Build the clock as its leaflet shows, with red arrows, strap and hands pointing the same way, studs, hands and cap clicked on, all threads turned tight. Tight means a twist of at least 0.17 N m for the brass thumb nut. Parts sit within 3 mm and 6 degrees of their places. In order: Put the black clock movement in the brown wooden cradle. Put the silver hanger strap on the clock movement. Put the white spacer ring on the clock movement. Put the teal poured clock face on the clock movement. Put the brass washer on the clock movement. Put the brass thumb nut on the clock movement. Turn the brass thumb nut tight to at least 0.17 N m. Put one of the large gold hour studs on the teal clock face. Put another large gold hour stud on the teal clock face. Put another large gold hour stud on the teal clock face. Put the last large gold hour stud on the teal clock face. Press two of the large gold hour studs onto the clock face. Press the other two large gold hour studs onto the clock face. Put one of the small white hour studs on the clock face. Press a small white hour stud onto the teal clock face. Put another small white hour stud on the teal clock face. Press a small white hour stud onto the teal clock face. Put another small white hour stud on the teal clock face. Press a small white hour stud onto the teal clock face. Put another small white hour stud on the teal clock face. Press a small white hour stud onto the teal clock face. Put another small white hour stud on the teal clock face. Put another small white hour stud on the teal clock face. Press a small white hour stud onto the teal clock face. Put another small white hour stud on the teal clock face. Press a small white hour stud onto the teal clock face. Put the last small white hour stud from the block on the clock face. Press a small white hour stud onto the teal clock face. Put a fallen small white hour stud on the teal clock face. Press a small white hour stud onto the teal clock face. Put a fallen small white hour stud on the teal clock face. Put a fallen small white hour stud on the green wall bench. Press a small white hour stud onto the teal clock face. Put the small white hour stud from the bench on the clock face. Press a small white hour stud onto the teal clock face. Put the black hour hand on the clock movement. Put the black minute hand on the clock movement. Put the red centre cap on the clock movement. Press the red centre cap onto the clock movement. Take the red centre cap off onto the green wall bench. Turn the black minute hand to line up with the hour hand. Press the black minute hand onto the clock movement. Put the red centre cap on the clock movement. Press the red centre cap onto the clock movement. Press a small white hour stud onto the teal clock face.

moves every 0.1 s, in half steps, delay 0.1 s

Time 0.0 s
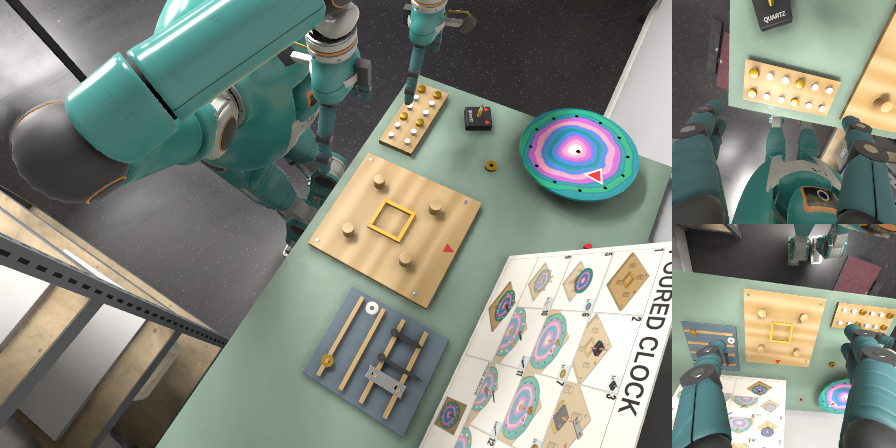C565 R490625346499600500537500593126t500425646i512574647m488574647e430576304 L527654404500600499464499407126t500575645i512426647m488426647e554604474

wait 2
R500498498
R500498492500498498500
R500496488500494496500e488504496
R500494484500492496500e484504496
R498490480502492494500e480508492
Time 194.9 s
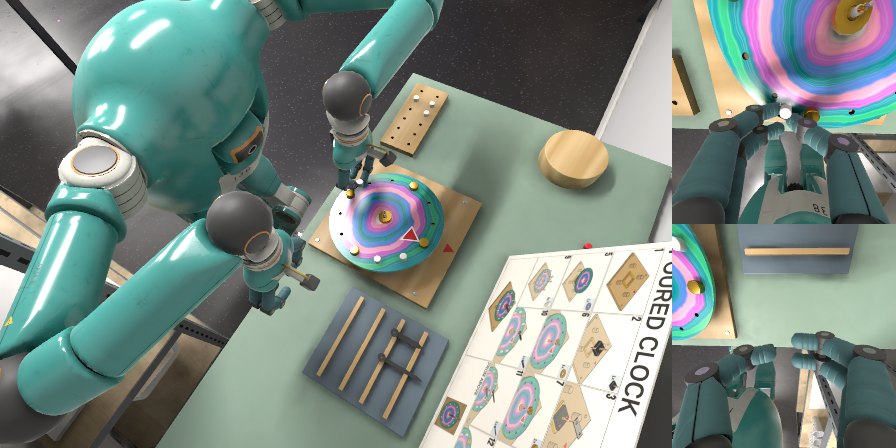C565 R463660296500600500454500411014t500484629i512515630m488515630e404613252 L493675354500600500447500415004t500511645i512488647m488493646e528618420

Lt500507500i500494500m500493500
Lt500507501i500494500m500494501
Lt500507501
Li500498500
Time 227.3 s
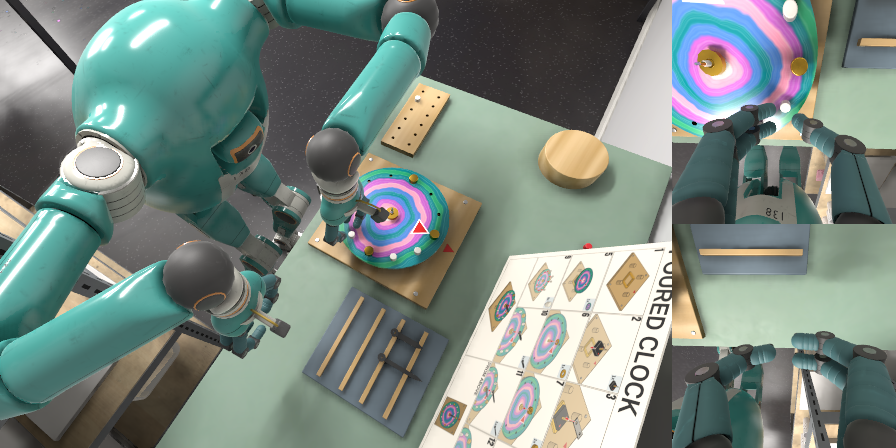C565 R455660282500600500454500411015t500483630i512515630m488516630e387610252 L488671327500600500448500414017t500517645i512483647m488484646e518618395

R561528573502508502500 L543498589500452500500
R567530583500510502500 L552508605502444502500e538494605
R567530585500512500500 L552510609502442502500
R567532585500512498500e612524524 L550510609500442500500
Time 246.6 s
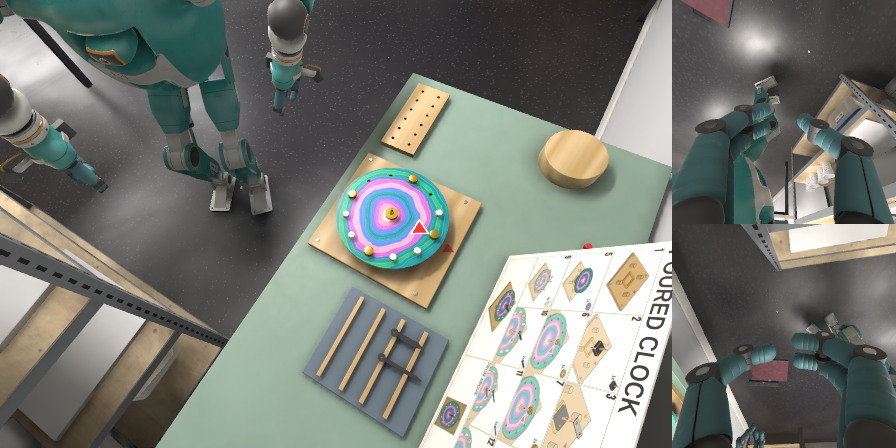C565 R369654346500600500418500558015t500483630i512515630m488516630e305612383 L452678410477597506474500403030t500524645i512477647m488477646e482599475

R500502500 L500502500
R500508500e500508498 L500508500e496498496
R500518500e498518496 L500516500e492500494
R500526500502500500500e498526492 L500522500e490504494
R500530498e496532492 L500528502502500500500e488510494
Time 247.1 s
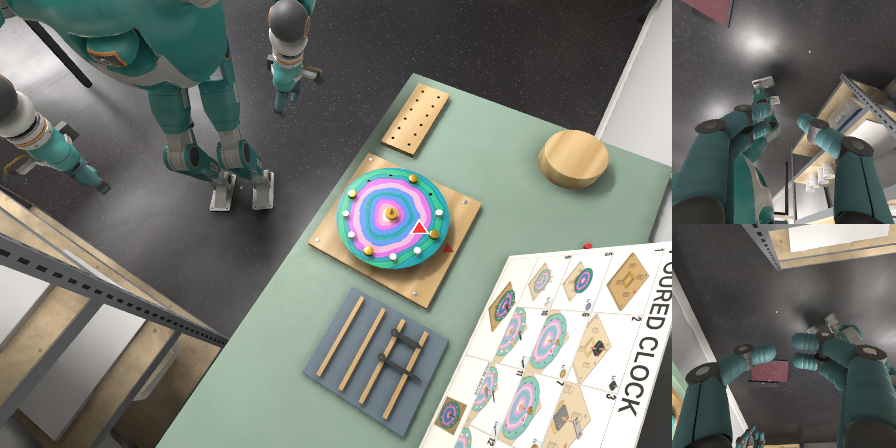C565 R369657347500600500418500558015t500483630i512515630m488516630e305614382 L452680410477597507474500403030t500524645i512477647m488477646e481598475

R500534500e496538490 L500534500e488518494
R500540500e494544490 L500540500e486522494
R500544500e494546490 L500544500e486522494
R500550500e494550490 L500552500e488524490
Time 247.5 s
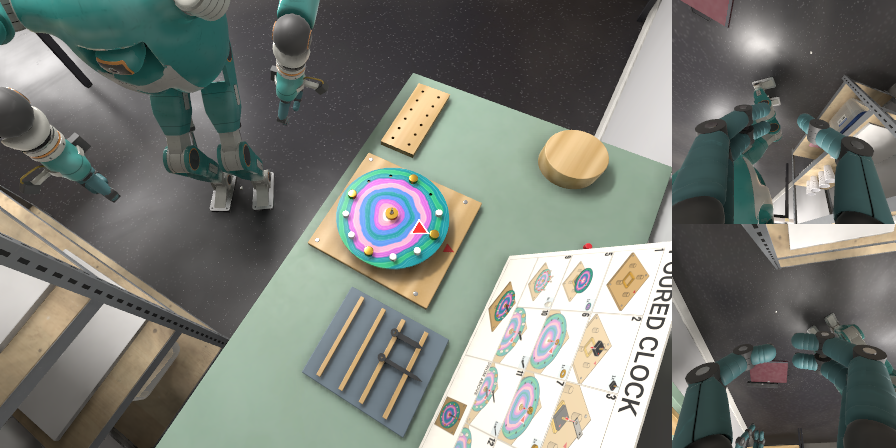C565 R369665347500600501418500558015t500483630i512515630m488516630e304623380 L452688410477597508474501403030t500524645i512477647m488477646e478602473

R500550500e494550490 L500550500e490526490
R500546500e496546492 L500546500e492526492
R500538500e496540492 L502538500e492526496
R500538500e498540492 L500538500e490526496
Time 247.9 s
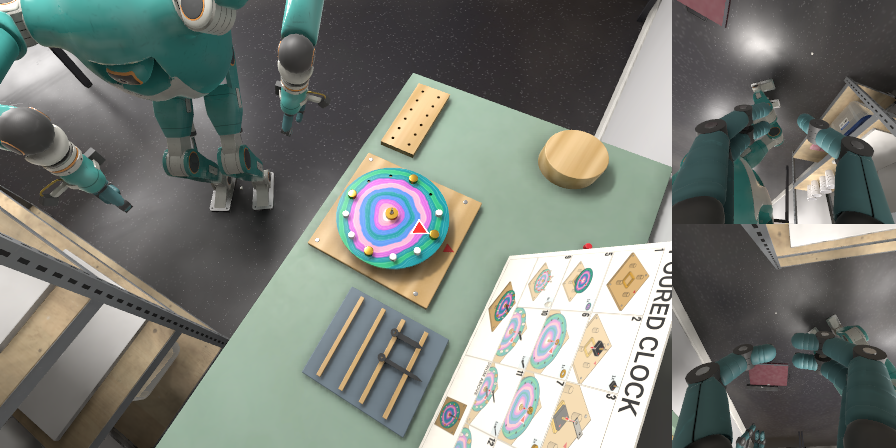C565 R369675346500600501418500558015t500483630i512515630m488516630e303633378 L452698410477597508474501403030t500524645i512477647m488477646e476607471

R500540500e496542492 L500540500e490528496
R500546500e496546492 L500546500e492530492
R500542500e496544492 L500542500e492528494
R500538500e498542492 L500538500e490526494
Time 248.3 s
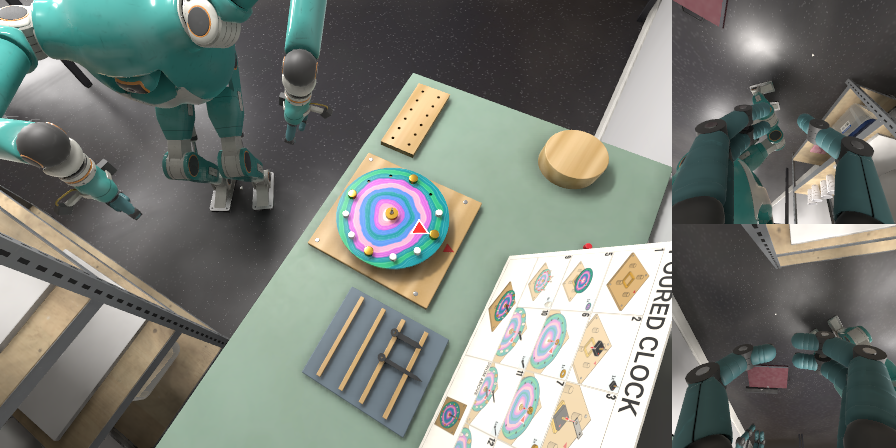C565 R369684346500600501418500558015t500483630i512515630m488516630e302642377 L452708410477597507474501403030t500524645i512477647m488477646e474614470

R500540500e498544492 L500540500e490528494
R500542500e498544490 L500542500e492532494
R500544498e496544490 L500544498e492532494
R500542498e496546490 L500542498e492534494
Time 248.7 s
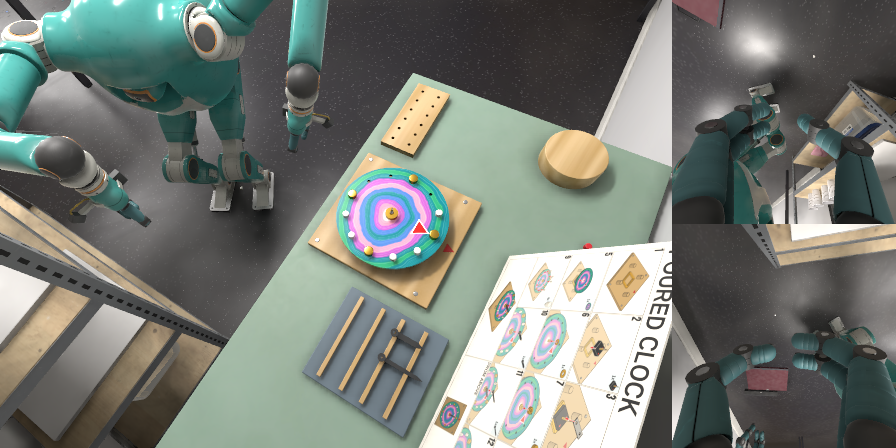C565 R369693346500600501418500558015t500483630i512515630m488516630e301652375 L452717410477597508474501404030t500524645i512477647m488477646e472620468

R500546500e496548488 L500544500e494536496
R500544500e496546488 L500542500e500544502
R500540500e496544488 L500540500e506556510
R500538500e498544488 L500540500e510566514
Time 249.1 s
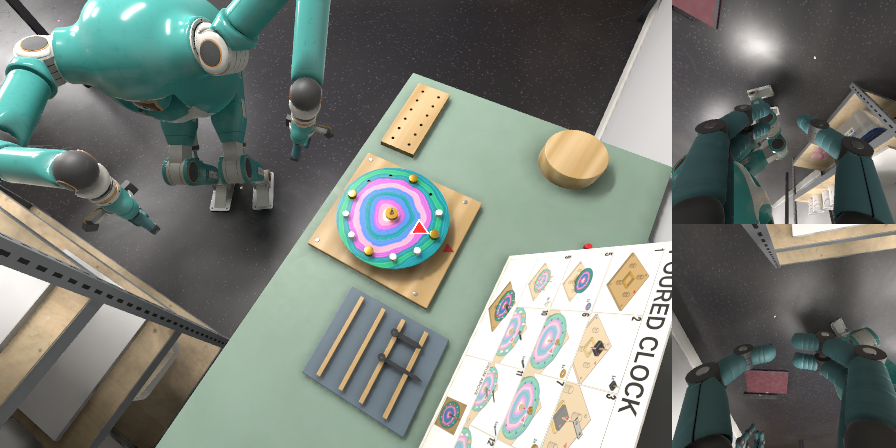C565 R369703346500600501418500558015t500483630i512515630m488516630e300662372 L452726410477597508474501404030t500524645i512477647m488477646e471628468

R500540500e498544488 L500542498e510566510
R500538500e498544488 L500544496502500500500e508560500
R500542500e498548486 L500552496506500500500e506554488
R500544498e498550486 L498558496506500500500e504550480
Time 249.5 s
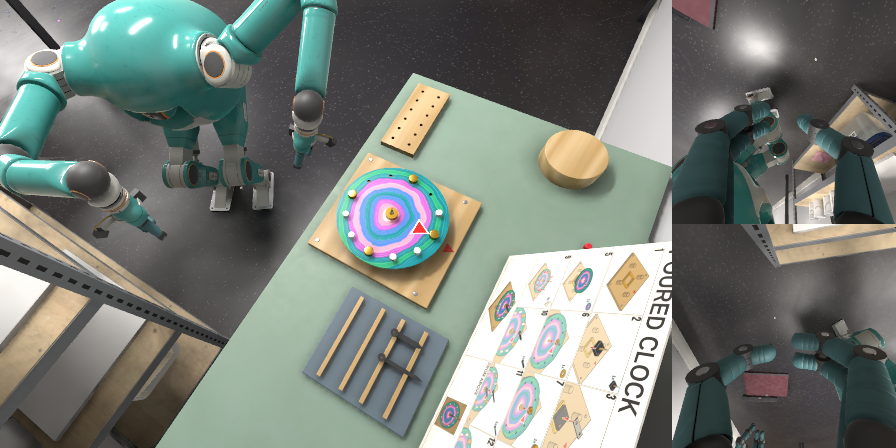C565 R369712346500600501418500558015t500483630i512515630m488516630e300672370 L453735409477597508474502404030t500524645i512477647m488477646e473642469

R500542498e498548486 L500554496506500500500e500546480
R500542500e498548486 L500556496506500500500e500546478
R500544502e498550486 L500558494e500548478
R500540500e498548486 L500556494504500500500e500546480
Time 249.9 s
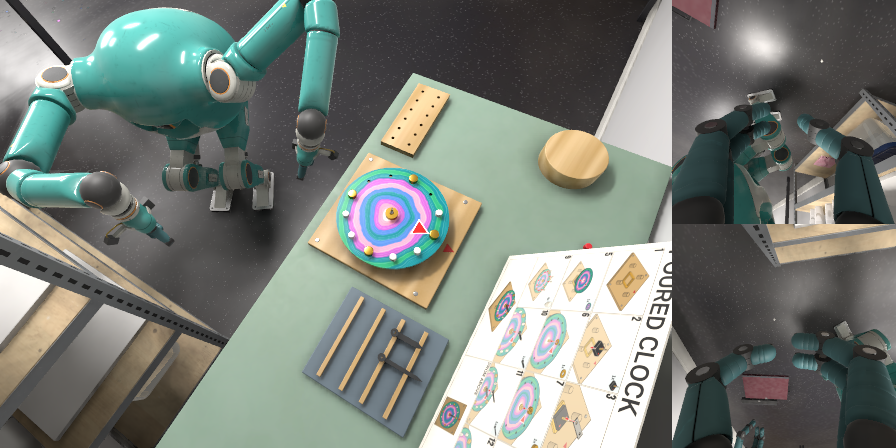C565 R369721346500600501418500558015t500483630i512515630m488516630e299682366 L452747408477596512474506404030t500524645i512477647m488477646e474652465

R500540500e498548486 L500554496506500500500e500544478
R500540500e498548486 L500552494506500500500e500544478
R500542500e498548486 L500554494504500500500e500546478
R500538502e500544486 L500550494504500500500e500542482
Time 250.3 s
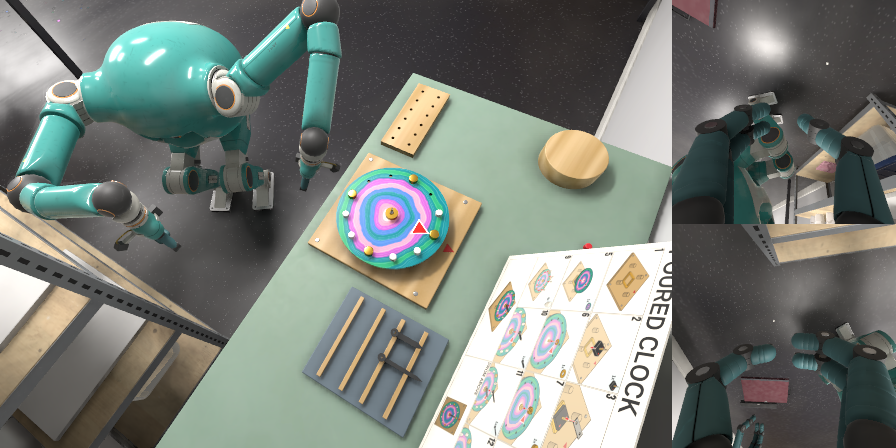C565 R369730346500600500418500558015t500483630i512515630m488516630e299693363 L452760407477596516474510404030t500524645i512477647m488477646e474662460

R500536502e500544488 L500546494504500500500e500540482
R500536502e498542488 L500544494e500540484
R500536500e498540488 L500540496502500500500e498536488
R500530500e500536490 L500532496502500500500e496532492
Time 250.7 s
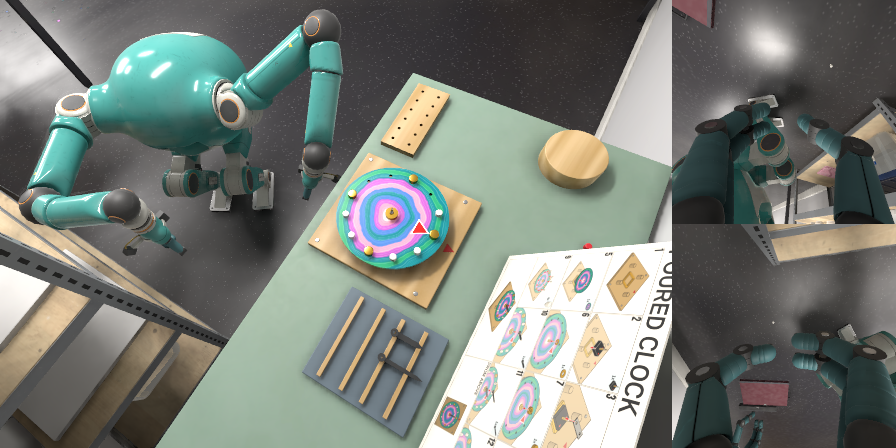C565 R369738346500600500418500558015t500483630i512515630m488516630e298703361 L452770406477595519474512404030t500524645i512477647m488477646e474672456

R500524502e500532492 L500524496e494530498
R500518502e500522494 L500516498e496522498
R500512500e500512496 L500510498e500510498
R498508500500500500500 Le502506498
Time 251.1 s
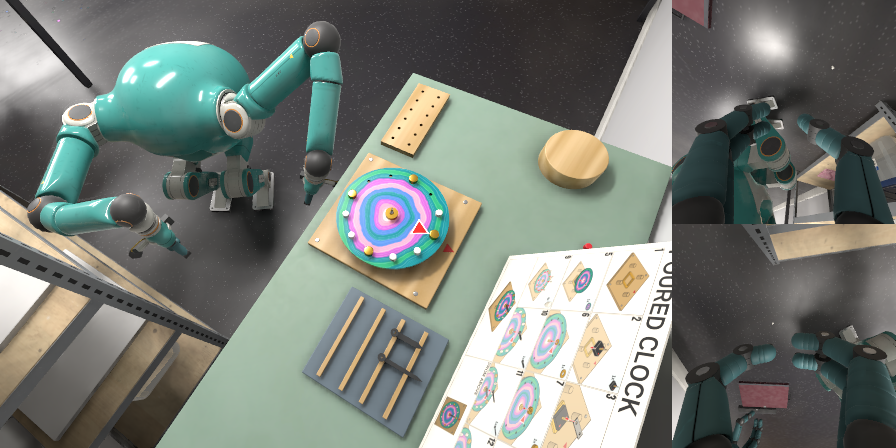C565 R369743347500600500418500558015t500483630i512515630m488516630e298709359 L452775405477595519474513404030t500524645i512477647m488477646e473678455

hold
hold
hold
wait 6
R498504496 L492522492502506502500i500501500
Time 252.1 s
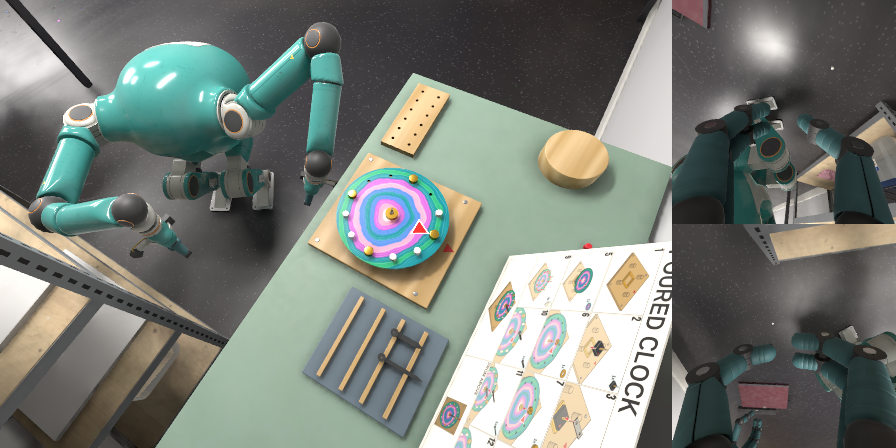C565 R369744347500600500418500558015t500483630i512515630m488516630e298710359 L453776405477595519474513404030t500524645i512477647m488477646e473678455

L482548482502510502500t500490497i500508498m500507498
L472574472502516504500t500497500i500504500m500503500
L466590467500522504500t500492498i500507498m500507499
L463600463500524506500t500481492i500516494m500516495
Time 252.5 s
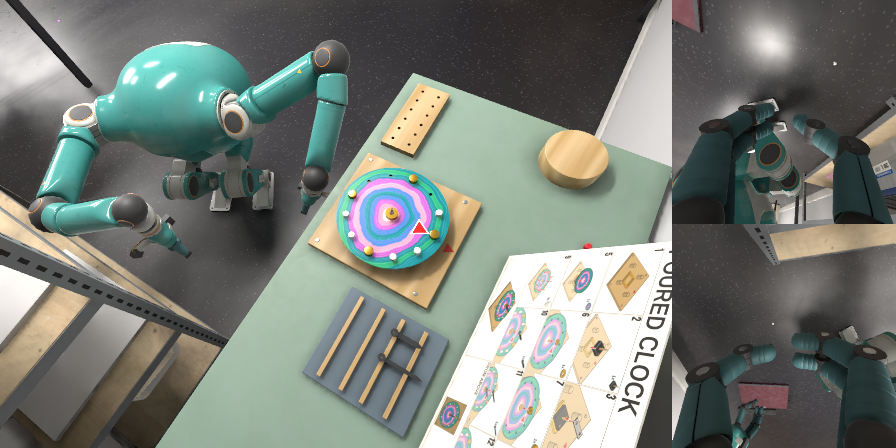C565 R369744347500600500418500558015t500483630i512515630m488516630e298710359 L448788401476594523465514407020t500519644i512482646m488481646e478683445

L463600463500524506500t500497499i500503499m500503499
L463600463500524506500t500507503i500495502m500495502
L461602465500522506500i500490504
L461602465500522506500
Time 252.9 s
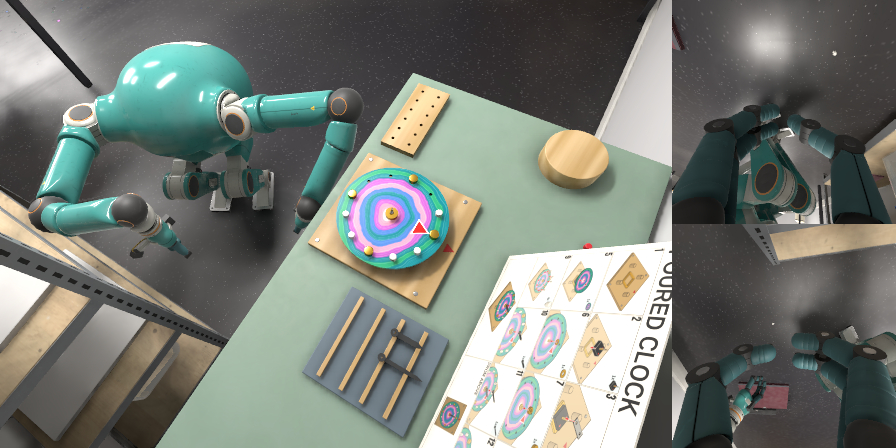C565 R369744347500600500418500558015t500483630i512515630m488516630e298710359 L440810393476593528448512415013t500515644i512485645m488484645e485703425

L463602463500524506500t500503501
L463600463500524506500e483602434
L463602463500522508500
L463602463500522508500
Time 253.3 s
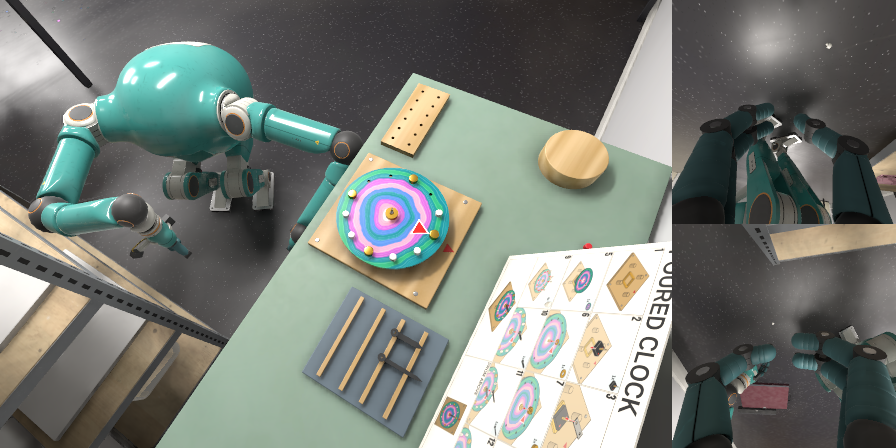C565 R369744347500600500418500558015t500483630i512515630m488516630e298710359 L432832386476591533434509426022t500520645i512481647m488481647e484726410

L465602465500524508500
L463600463500524508500
L463600463500522508500
L466594467500520508500
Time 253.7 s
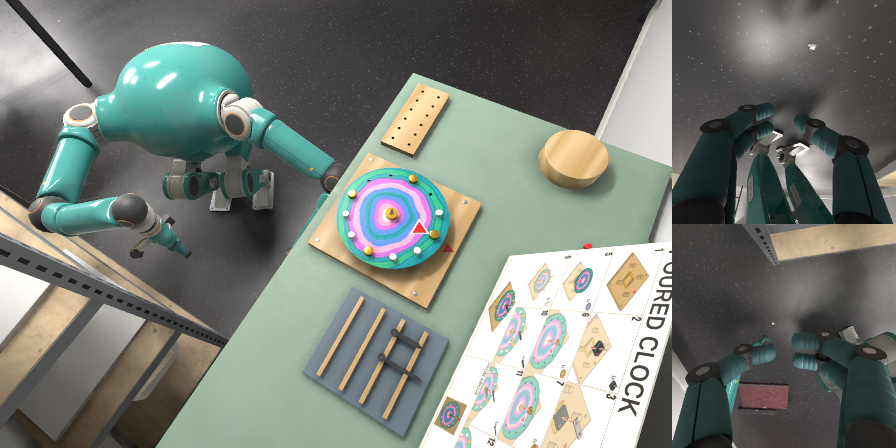C565 R369744347500600500418500558015t500483630i512515630m488516630e298710359 L424854378476589538421505438022t500520645i512481647m488481647e475748398

L470588468500518506500
L478564476498514504500
L486540484498510502500
L496520490
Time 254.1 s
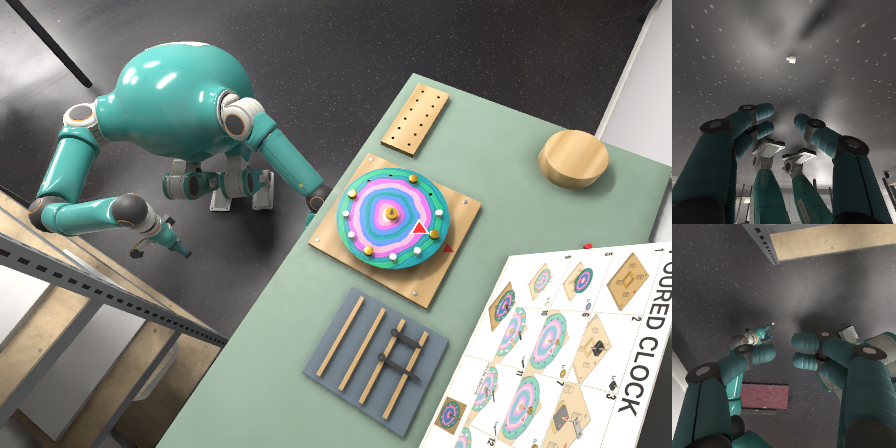C565 R369744347500600500418500558015t500483630i512515630m488516630e298710359 L418870372476588541414501448022t500520645i512481647m488481647e462765393

L498508496500500500500
hold
L500500500
hold
hold
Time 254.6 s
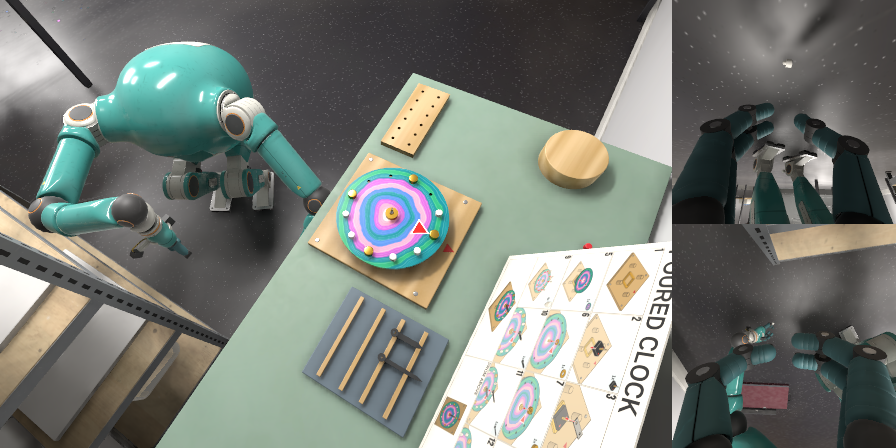C565 R369744347500600500418500558015t500483630i512515630m488516630e298710359 L418872371476588541414500449022t500520645i512481647m488481647e460767392

hold
L498506500488524506500
L496512500478550514500
L496516500474566516500e500496496
L494518500472574514500
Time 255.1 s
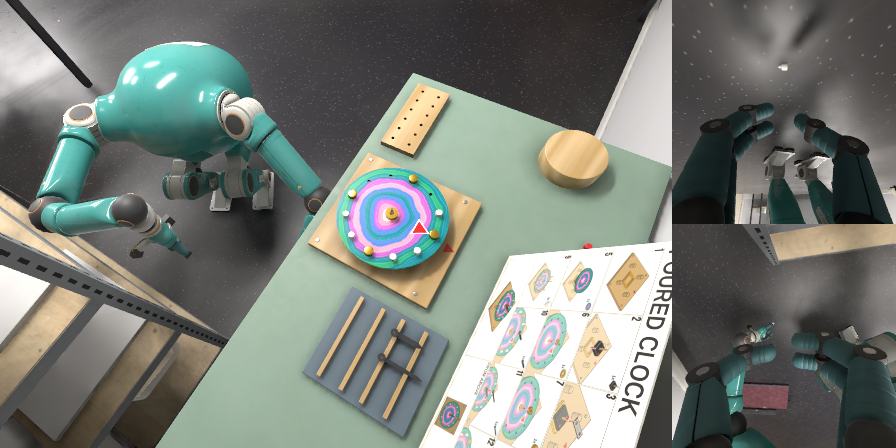C565 R369744347500600500418500558015t500483630i512515630m488516630e298710359 L417873371479590538406492466022t500520645i512481647m488481647e460767392

L494518500472578514500
L494518500474578512500
L494518500476578510500
L494518500478580508500
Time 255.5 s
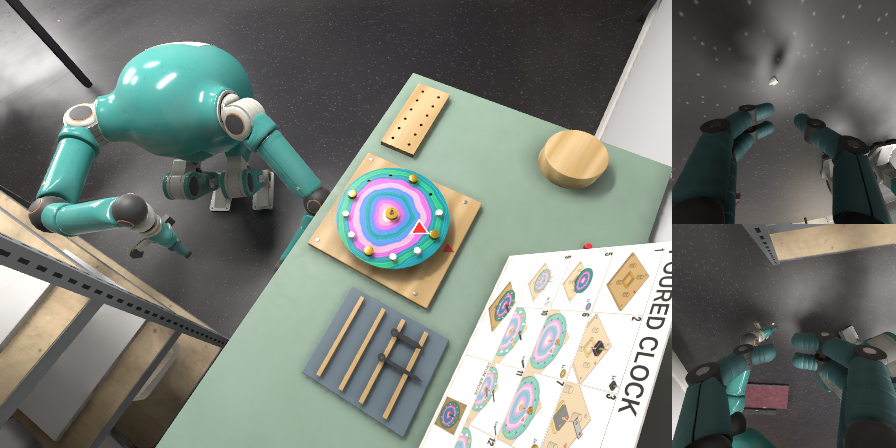C565 R369744347500600500418500558015t500483630i512515630m488516630e298710359 L417877371488595528405481524022t500520645i512481647m488481647e460767391

L494520500480582506500
L494518500482580504500
L494518500484582502500
L494520500486582498500e480502484
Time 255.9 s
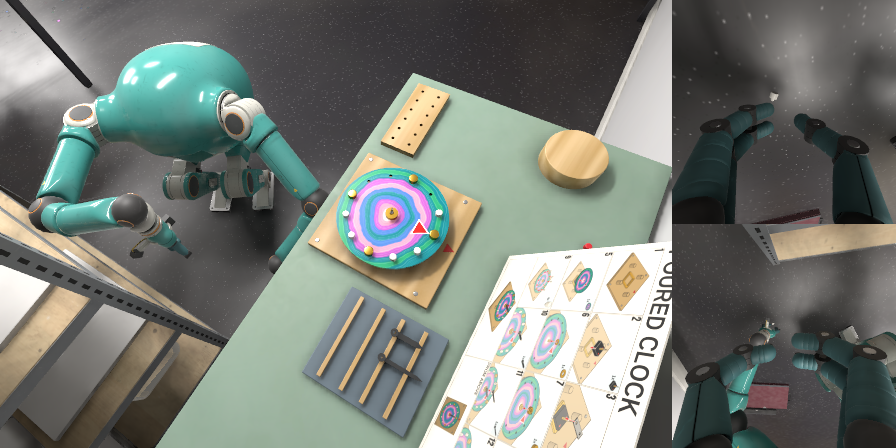C565 R369744347500600500418500558015t500483630i512515630m488516630e298710359 L416881371497599517437485576022t500520645i512481647m488481647e458768390

L494524500488580496500e474506482
L496530500490570496500
L498532500494544496500
L500530500498518498500
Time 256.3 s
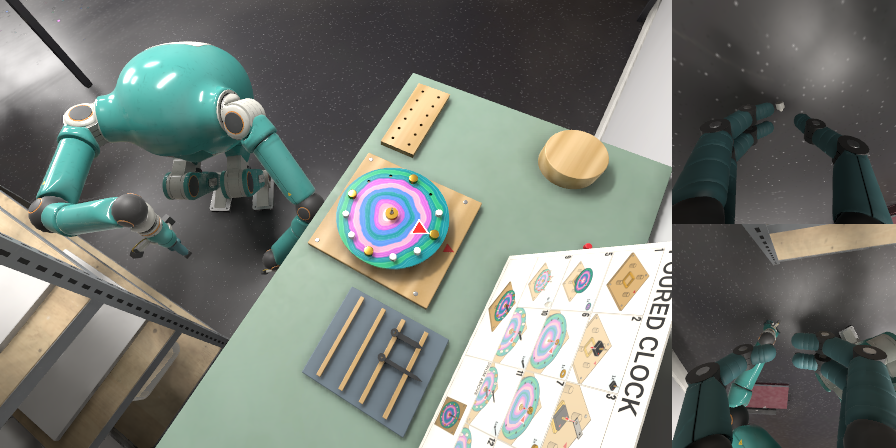C565 R369744347500600500418500558015t500483630i512515630m488516630e298710359 L415886371506600506490495599022t500520645i512481647m488481647e453769387

L500520500
hold
hold
hold
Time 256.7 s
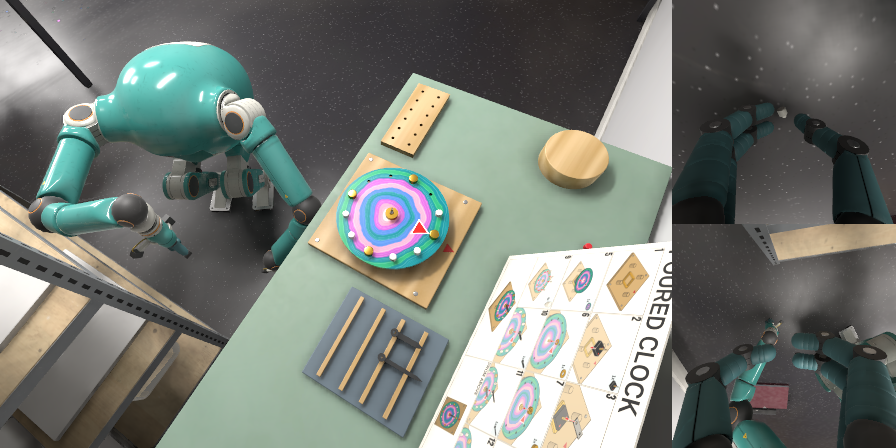C565 R369744347500600500418500558015t500483630i512515630m488516630e298710359 L414890370508600505498496600022t500520645i512481647m488481647e450772388

hold
L502512500500504500500
L502522498500508500500
L500526498500508500500
L500524498
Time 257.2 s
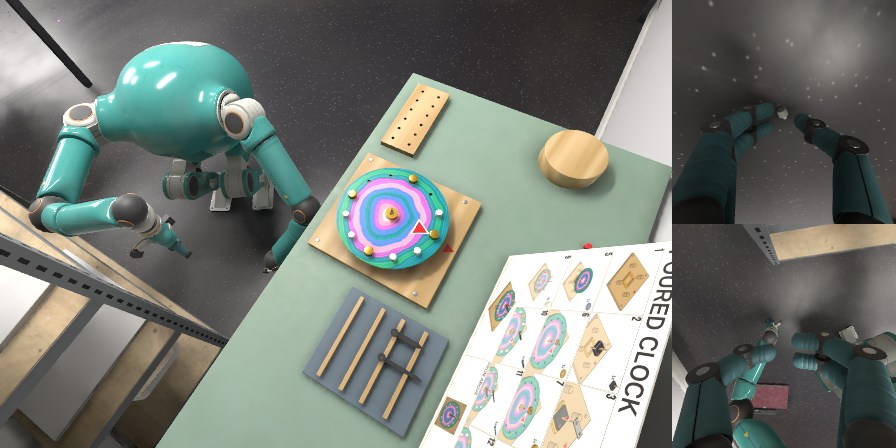C565 R369744347500600500418500558015t500483630i512515630m488516630e298710359 L415892370508600504501496600022t500520645i512481647m488481647e449773388

L502522500
L500520500
L500512500
hold
